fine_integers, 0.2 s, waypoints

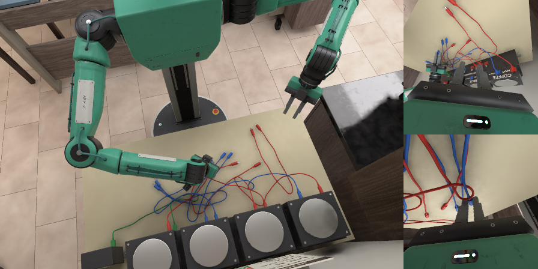R 476 34 43, -36 34 -87, -68 -73 -1, 12. L 430 352 260, 35 -37 -86, 72 70 0, 26. Base. Camera 801 -32 1098, -40 5 -91, 23 97 -4
47579,3387,4312,-26665,10416,7065,1176,42961,35250,25990,10300,24295,-2820,2569,0,0,0

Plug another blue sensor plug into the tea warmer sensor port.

46610,1997,7332,-25209,12815,6721,0,42925,35259,25990,10300,24295,-2812,2569,0,-1,1
